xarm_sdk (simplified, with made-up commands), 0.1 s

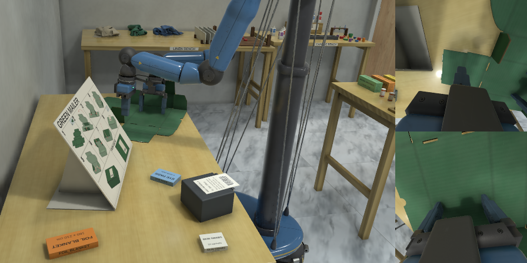R 471 -22 18, 0 26 -97, 100 -1 0, 94. L 521 210 88, 5 6 -100, -2 -100 -7, 0. Base. Camera 55 1596 671, 11 -91 -41, -99 -15 6
right.set_servo_cartesian([471.4, -21.7, 17.8, 179.9, -15.2, 89.3])
right.set_gripper_position(847)
left.set_servo_cartesian([521.2, 210.0, 88.4, -176.2, -2.5, -1.1])
left.set_gripper_position(0)
base.move(0.0, 0.0, 0.0)

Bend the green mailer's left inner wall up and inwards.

right.set_servo_cartesian([468.7, -24.1, 4.6, 180.0, -14.9, 89.3])
right.set_gripper_position(848)
left.set_servo_cartesian([490.1, 262.2, 60.1, -174.1, -0.9, -1.1])
left.set_gripper_position(1)
base.move(-0.1, -0.1, 0.0)
